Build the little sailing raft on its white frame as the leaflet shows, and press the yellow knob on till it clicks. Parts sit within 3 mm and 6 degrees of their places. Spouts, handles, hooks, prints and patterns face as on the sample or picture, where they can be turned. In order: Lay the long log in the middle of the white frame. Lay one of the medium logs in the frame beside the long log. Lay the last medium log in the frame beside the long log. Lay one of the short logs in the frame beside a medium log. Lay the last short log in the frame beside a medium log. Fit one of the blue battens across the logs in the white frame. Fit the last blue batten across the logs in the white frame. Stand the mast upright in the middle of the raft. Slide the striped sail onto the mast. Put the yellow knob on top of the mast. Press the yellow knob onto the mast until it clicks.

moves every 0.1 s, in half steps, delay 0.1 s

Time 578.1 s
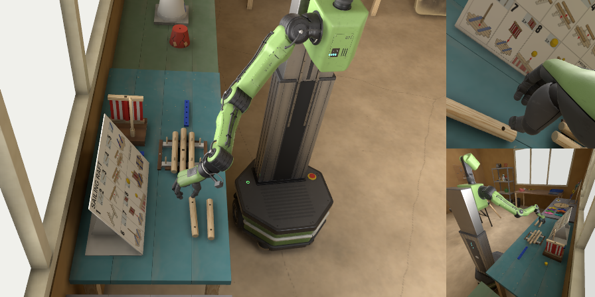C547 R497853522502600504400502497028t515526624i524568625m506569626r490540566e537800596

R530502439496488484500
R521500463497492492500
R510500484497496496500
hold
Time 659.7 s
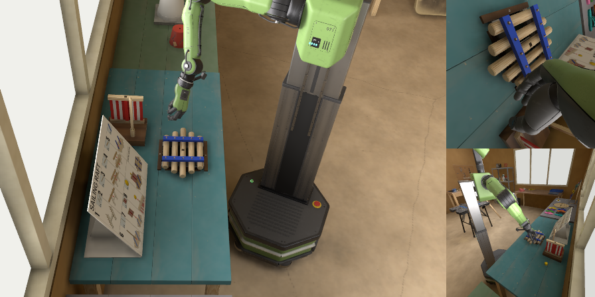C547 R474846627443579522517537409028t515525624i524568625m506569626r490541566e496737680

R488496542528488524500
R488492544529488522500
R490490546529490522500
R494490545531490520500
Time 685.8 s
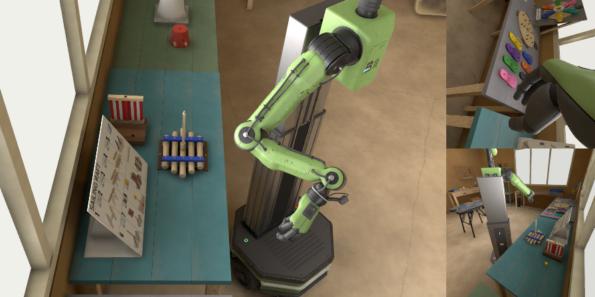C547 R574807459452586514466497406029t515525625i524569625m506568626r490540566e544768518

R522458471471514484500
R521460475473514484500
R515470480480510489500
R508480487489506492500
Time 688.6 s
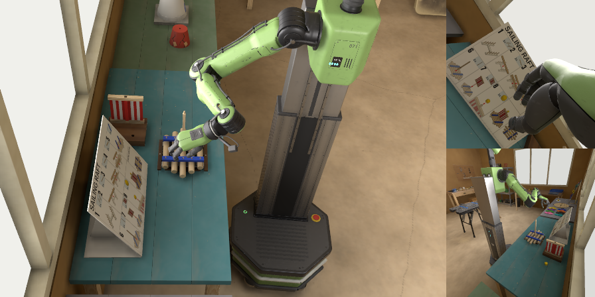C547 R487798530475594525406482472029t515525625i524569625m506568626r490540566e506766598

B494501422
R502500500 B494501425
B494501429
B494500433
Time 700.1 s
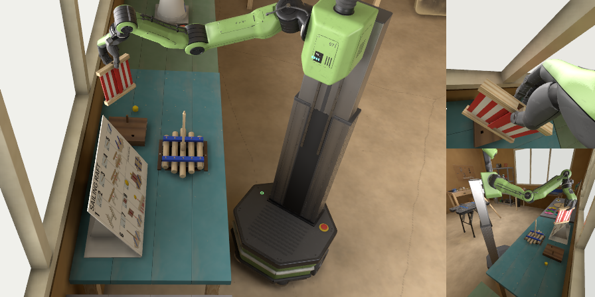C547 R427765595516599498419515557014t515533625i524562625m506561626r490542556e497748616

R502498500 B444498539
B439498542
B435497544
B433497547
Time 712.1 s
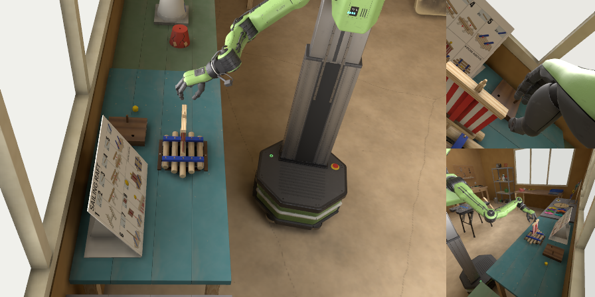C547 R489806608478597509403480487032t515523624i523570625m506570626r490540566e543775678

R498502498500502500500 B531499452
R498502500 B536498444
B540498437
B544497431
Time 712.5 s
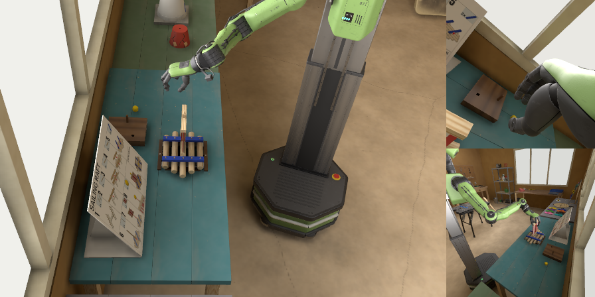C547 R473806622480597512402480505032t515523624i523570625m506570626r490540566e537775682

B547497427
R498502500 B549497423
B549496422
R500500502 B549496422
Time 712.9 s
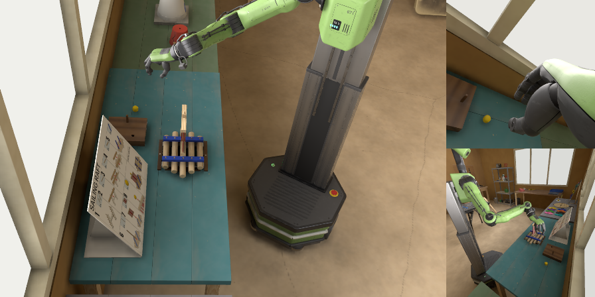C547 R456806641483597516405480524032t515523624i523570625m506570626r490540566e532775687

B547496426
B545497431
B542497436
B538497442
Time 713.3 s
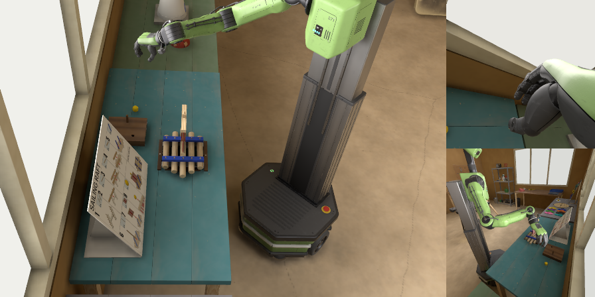C547 R443806668487597519413480545032t515523624i523570625m506570626r490540566e527775695

B532498449
R502498500 B526498461
B519499471
B513499481
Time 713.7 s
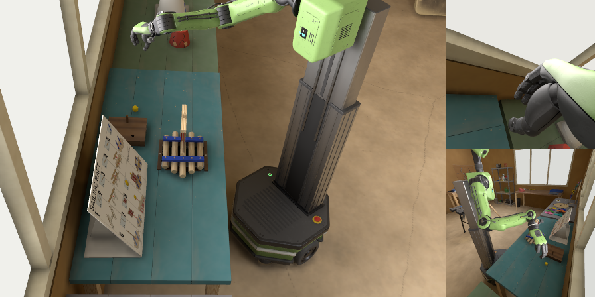C547 R437807686491597521421480558032t515523624i523570625m506570626r490540566e525775702

R502498500 B506499490
R502498498
R502498500
hold
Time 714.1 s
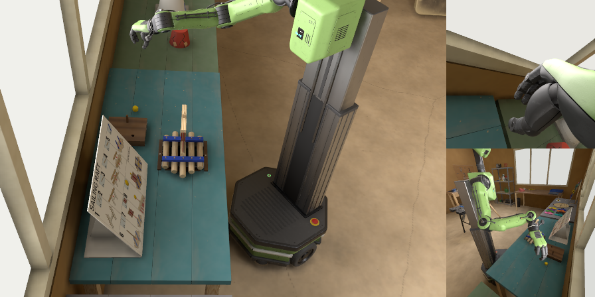C547 R437806688491597521422480559032t515523624i523570625m506570626r490540566e524775702

hold
hold
hold
hold
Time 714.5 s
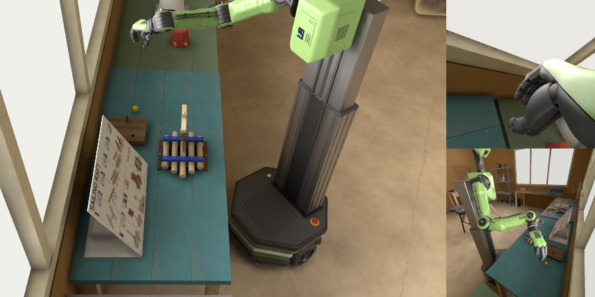C547 R437806688491597521422480559032t515523624i523570625m506570626r490540566e524775702

R497510494498498498500 B500500500
R492526487497494496500
R486548474493488495500
R482566462491484493500
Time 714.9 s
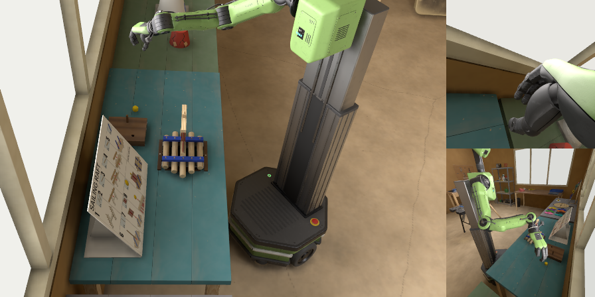C547 R436810687492598519420482557032t515523624i523570625m506570626r490540566e524776701

R481576454491480491500
R484580448491478491500
R489580441489478494500
R493578436489480495500
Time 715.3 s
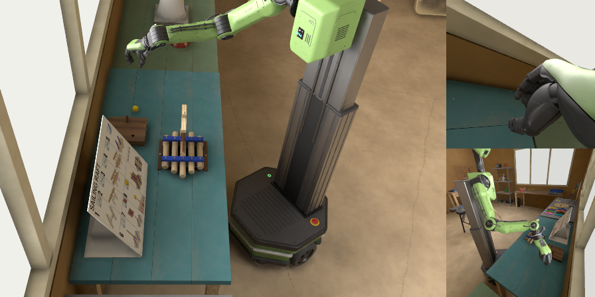C547 R432827676496599511411492545032t515523624i523570625m506570626r490540566e525781691

R499576434489480495500
R502572431491478495500
R504566433492480497500
R505556437492482499500
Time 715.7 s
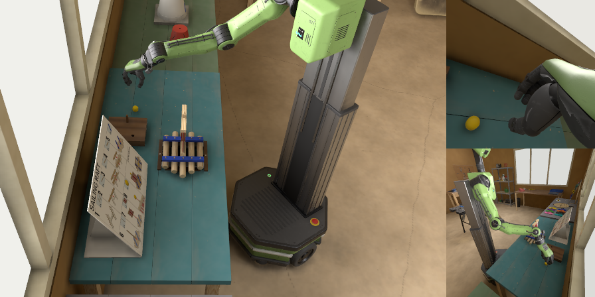C547 R432844661499600504405498531032t515523624i523570625m506570626r490540566e525786680

R507542452494486499500
R506526469496492499500
R502510486498496500500
R501504494
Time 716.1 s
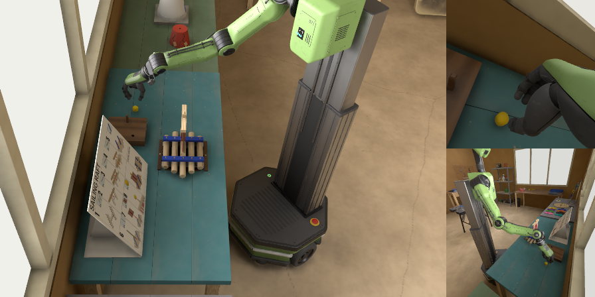C547 R433852652500600500402500522032t515523624i523570625m506570626r490540566e525788672

hold
R502500500
hold
R500500500
R500506500
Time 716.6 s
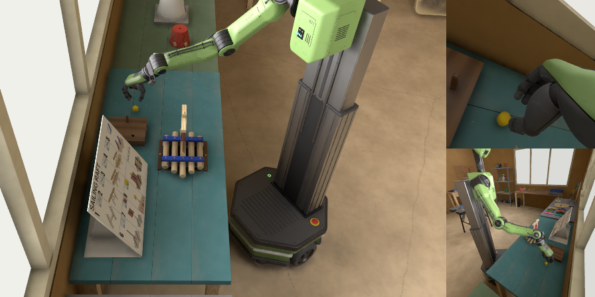C547 R433852652500600500402500522032t515523624i523570625m506570626r490540566e526788672

R500512500500498500500
R498524500502494500500
R498532500502494500500
R500534500500494500500
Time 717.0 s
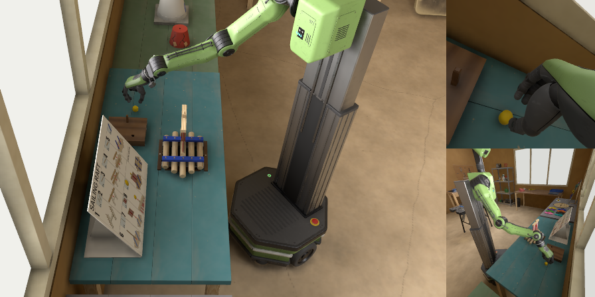C547 R433857652500600500402500519032t515523624i523570625m506570626r490540566e525787670

R500530500500494500500
R500528502500496500500
R500524500500496500500
R500520500500496500500
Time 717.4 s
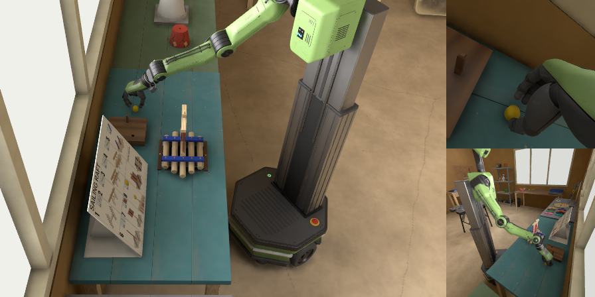C547 R433863652500600500401500516032t515523624i523570625m506570626r490540566e523787668

R502516500
R502510500500498500500
R500504500
R500502500
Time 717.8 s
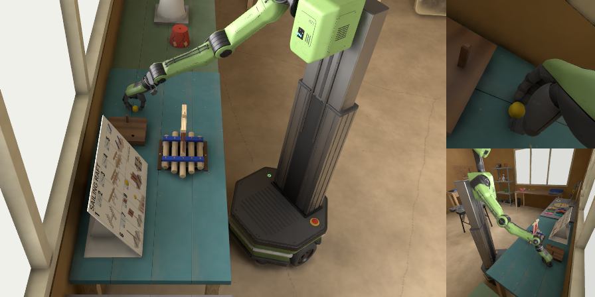C547 R433866652500600500401500513032t515523624i523570625m506570626r490540566e522786666

hold
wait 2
Rt500504500i500495500m500494499
hold
Ri500495500m500494500
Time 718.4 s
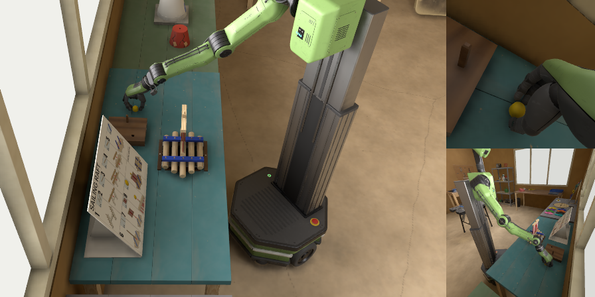C547 R433866652500600500401500513025t515526624i523566625m506566625r490540566e522785666

Rt500503500i500495500m500495500
Rt500503500i500495500m500495500
Rt500499500i500495500m499500500
Rt500501500i500499500m500499500
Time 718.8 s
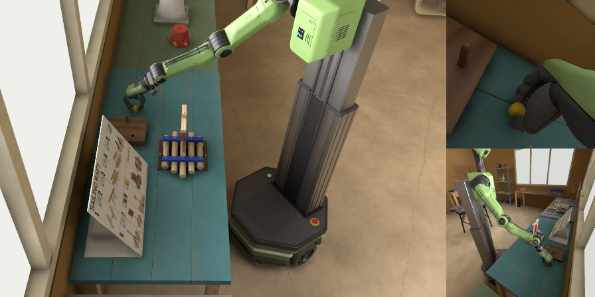C547 R433866652500600500401500513021t515527624i524562626m507562626r490540566e522785666

Rt500507499i500498499m500497499r500500499
Rt501510498i499498498m500496498r500500497
Rt501507499i499498499
R500498500t501507498i499497499r500500497
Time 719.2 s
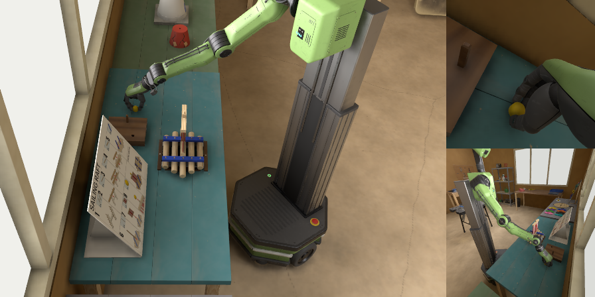C547 R433866652500600500401500513019t515528624i524562625m506562625r490540564e522785666

R500494500i500496499r500500497
R500484500500502500500t500507498
R500470500500506500500r500500497
R499454496500506500500
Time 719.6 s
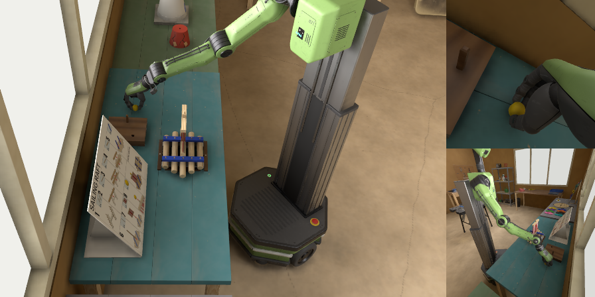C547 R433863652500600500401500515019t516528624i524562625m506562625r490540561e523786667

R501442490500508500500m500496499r500501497
R505432477t500508498
R512426460500498500500i499496499r500501498
R521424447500494500500t500509498i499495499r500501499
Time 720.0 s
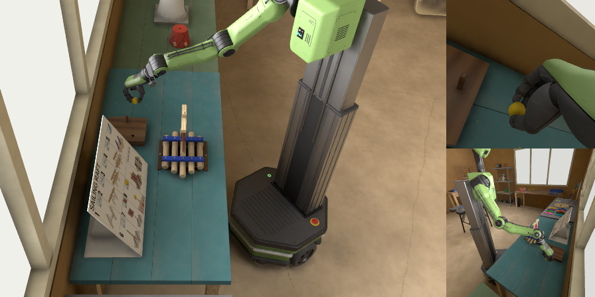C547 R434850648500600500402500519019t515528624i524562625m506562625r490541557e526788671

R528424439500490498500t501510498m500495498r500501499
R535424436500488498500r500501499
R542424439500488498500r500501499
R547424447500488500500
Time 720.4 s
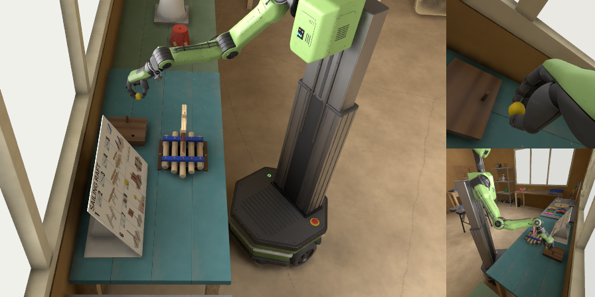C547 R441833636500600500401500512019t515529624i524562626m506562625r490543556e529790671

R552424452500488500500
R559426457500488498500
R563426463500488498500
R568428470500488500500
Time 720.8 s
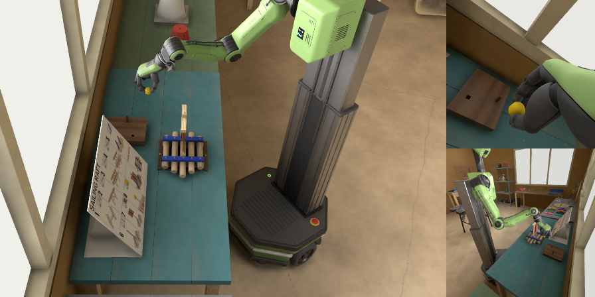C547 R453816626500600500400500503019t515529624i524562626m506562625r490543556e532793669

R574430477500488500500
R574434483500490498500
R573440488500490498500
R564454493500492498500
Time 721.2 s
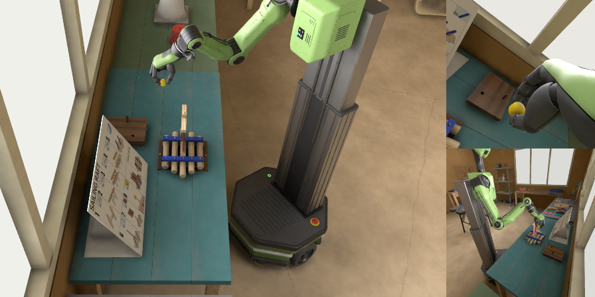C547 R468801622500600500400500494019t515529624i524562626m506562625r490543556e535795668

R546468495500494498500
R524482499
R508494499
hold
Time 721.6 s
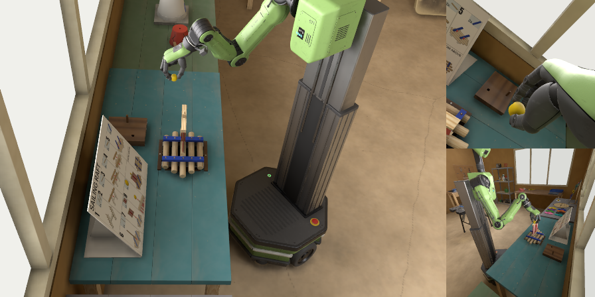C547 R477795622500600500400500491019t515529624i524562626m506562625r490543556e537796666

hold
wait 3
R500500498
hold
hold
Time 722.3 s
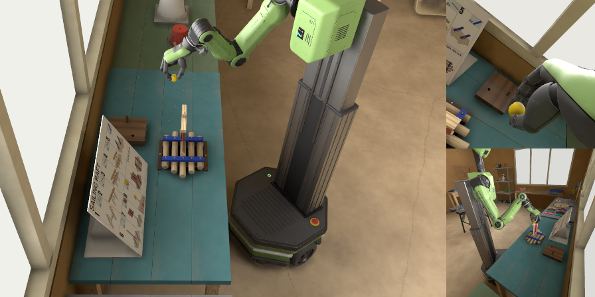C547 R477795622501600500400501491019t515529624i524562626m506562625r490543556e537796666

hold
B500500505
B498500518
B496500536
R502498498 B495500551
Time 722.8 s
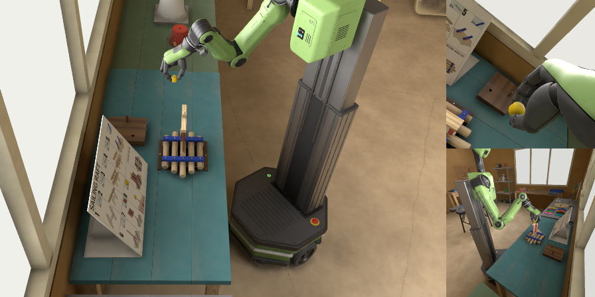C547 R478795617501600500401501487019t515529624i524562626m506562625r490543556e536796662

R501498496 B494500560
R501500496500498500500 B494500561
B495500553
R500500502 B496500540
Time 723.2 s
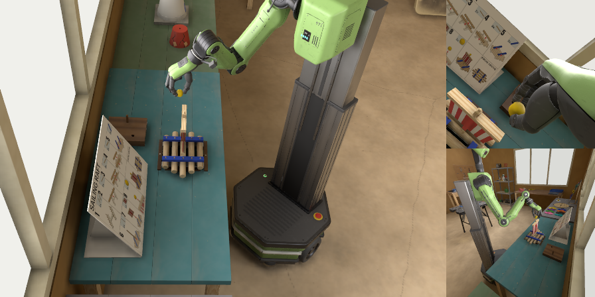C547 R485795597501600500404501471019t515529624i524562626m506562625r490543556e535796652

B498500522
hold
R498500502
hold
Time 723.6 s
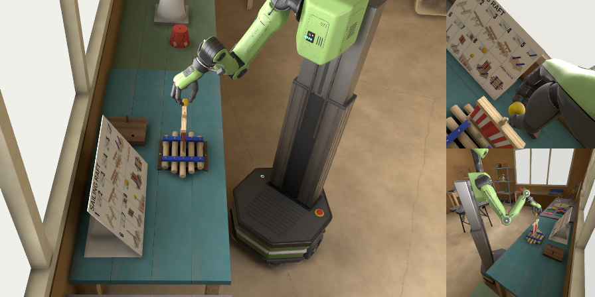C547 R490795587501600500407501464019t515529624i524562626m506562625r490543556e535796646

hold
hold
R502500500500500500500
hold
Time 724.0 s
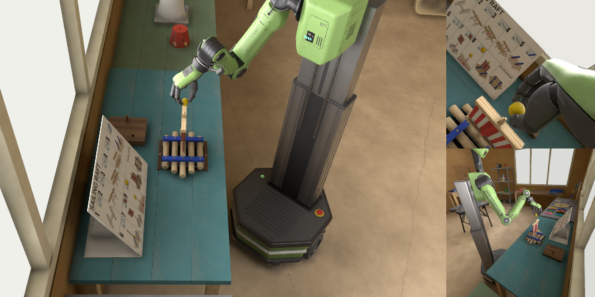C547 R489795588500600500407501464019t515529624i524562626m506562625r490543556e535796646

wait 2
R500502500
R500506502
R498512502
R498514502
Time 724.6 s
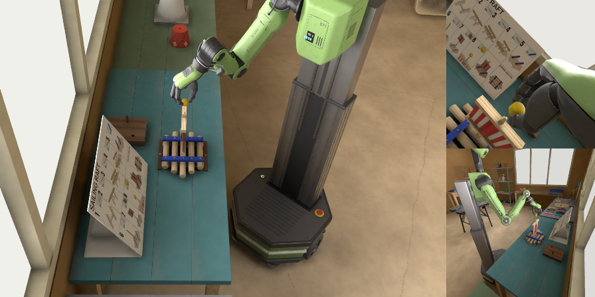C547 R489796588500600500407501464019t515529624i524562626m506562625r490543556e536796647

R498516502
R498518502
R500514502
R500506500
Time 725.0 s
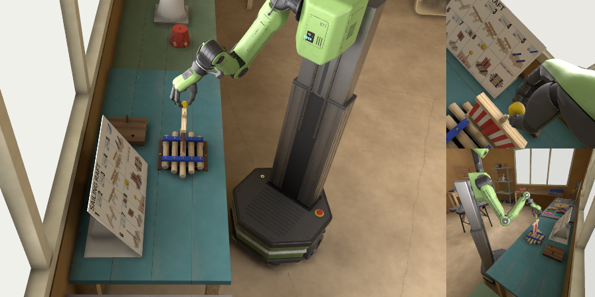C547 R489800588501600501407501464019t515529624i524562626m506562625r490543556e537797649

R500502500
hold
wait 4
R500500502
hold
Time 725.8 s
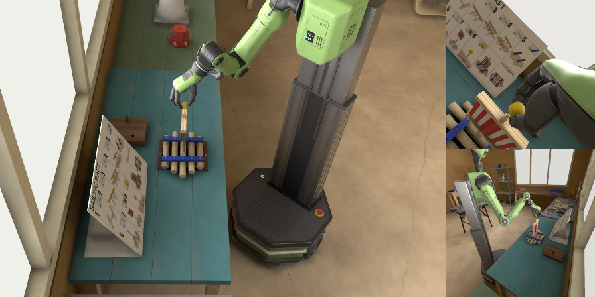C547 R489801589500600501407501464019t515529624i524562626m506562625r490543556e537797650

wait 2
R500502500
R500504498498500500500
R500508498
R502510500i499494498m500496499
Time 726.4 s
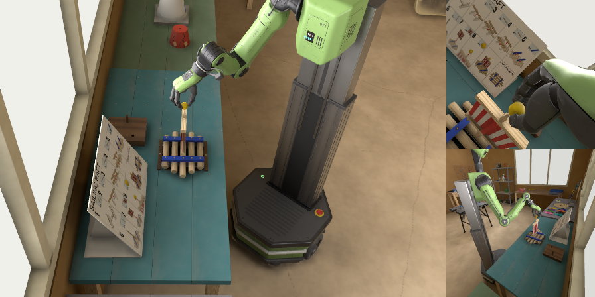C547 R489801589500600500407500464019t515529624i524562626m506562625r490543556e538798650

R502512500500498500500
R500514500
R500514500
R500510500t501508498i499495499
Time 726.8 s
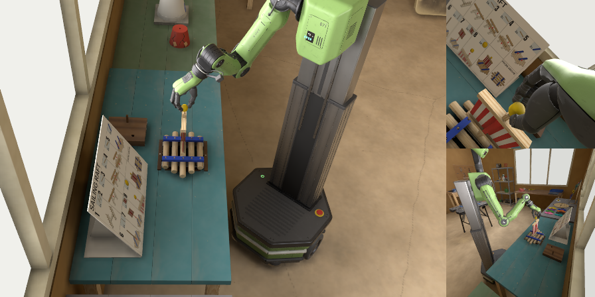C547 R489804589500600500407500464018t515529624i524561625m507562626r490543556e539798651

R500506500t501507498i499496499m500497499
R500504498r500500501
hold
hold
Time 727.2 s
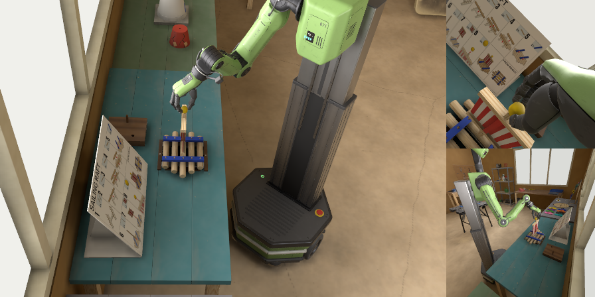C547 R489805589500600500407500463019t516528624i524562626m507562626r490543556e540798652

hold
Rt501504499i499498499m500499499
Rt500500501i500499500m500499500
Rt500499500i500501500m500502500
Rt500498500i500503500m500503500
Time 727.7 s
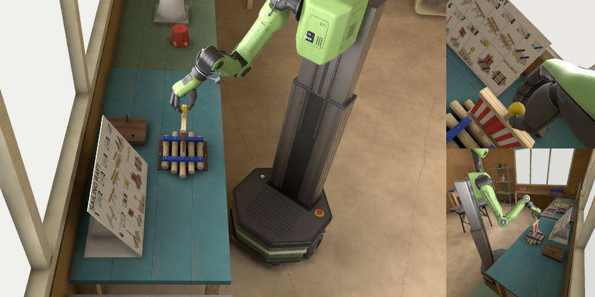C547 R489805588500600500407500463020t516527624i524562626m507562626r490543556e540798652

Rt500497499i500504500m500504500
Rt500492500i500510500m500509500r500499502
Rt500488500i500514500m500514500r500499505
Rt500492500r500499505
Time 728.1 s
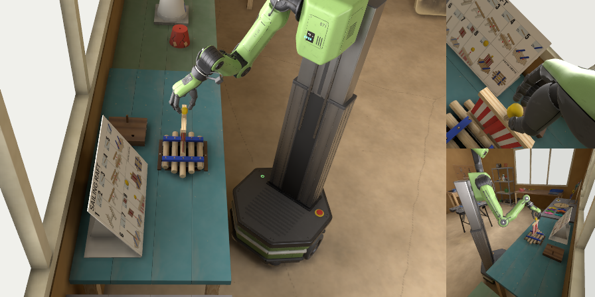C547 R489805588500600500407500463030t516523624i524568626m507568626r490543557e540798652

Rr500499505
Rr500499504
Rr500499504
hold
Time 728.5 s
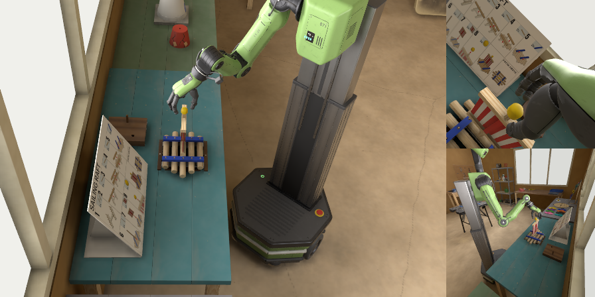C547 R489805588500600500407500463049t515515624i524579626m507579626r490541564e540798652

R502498500
R502494500
R502488500
R502482500
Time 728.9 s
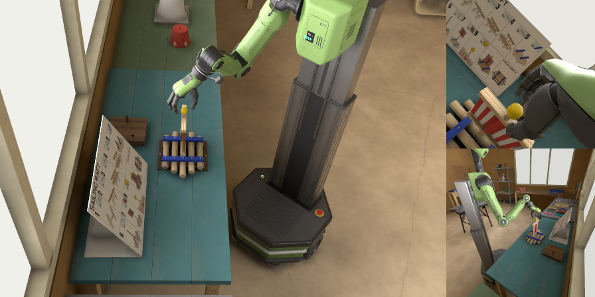C547 R489805588500600500407500463049t515515624i524579626m507579626r490540566e539798652

R506478501
R512478502500498500500
R519484503500496500500
R523490503500496500500
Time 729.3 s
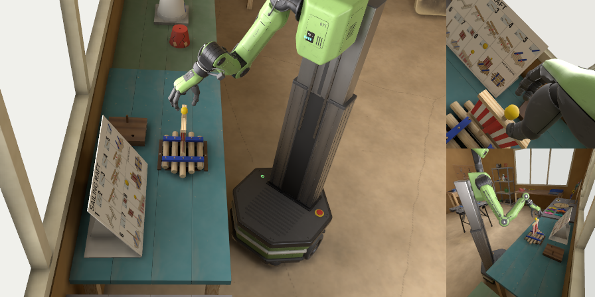C547 R491800589500600500407500463049t515515624i524579626m507579626r490540566e539798650

R525494503500494500500
R525498505500494500500
R521500503500494500500
R514500502
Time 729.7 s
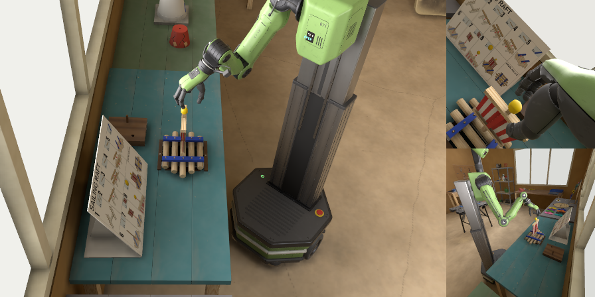C547 R496799590500600500409500459049t515515624i524579626m507579626r490540566e542799651

R508500501
hold
hold
hold
R500502500
